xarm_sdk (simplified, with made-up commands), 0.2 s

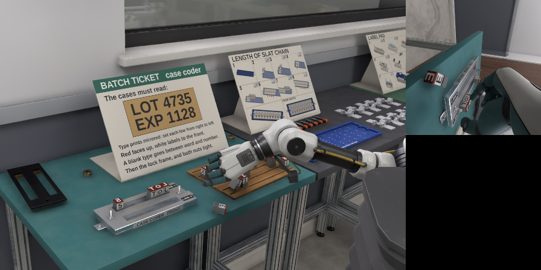R 470 -299 77, 71 -34 -62, 43 90 0, 18, tips 15 23 124, 15 70 125, 7 43 74, -9 41 66, -22 39 59. Base. Camera 335 744 637, 14 -91 -38, -98 -17 5
arm.set_servo_cartesian([470.4, -299.1, 77.5, -179.8, 51.7, 154.7])
arm.set_gripper_position(164)
arm.move_thumb(14.9, 23.3, 124.2)
arm.move_index(15.3, 70.2, 125.5)
arm.move_middle(6.6, 43.4, 74.2)
arm.move_ring(-9.5, 40.5, 65.7)
arm.move_little(-21.6, 39.0, 59.5)
base.move(0.0, 0.0, 0.0)

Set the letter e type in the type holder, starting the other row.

arm.set_servo_cartesian([456.1, -291.7, 75.1, -181.0, 59.2, 165.2])
arm.move_thumb(14.8, 23.9, 124.2)
arm.move_index(15.4, 70.5, 125.1)
arm.move_ring(-9.5, 40.5, 65.8)
arm.move_little(-21.5, 39.0, 59.5)
base.move(0.0, -0.1, 0.0)
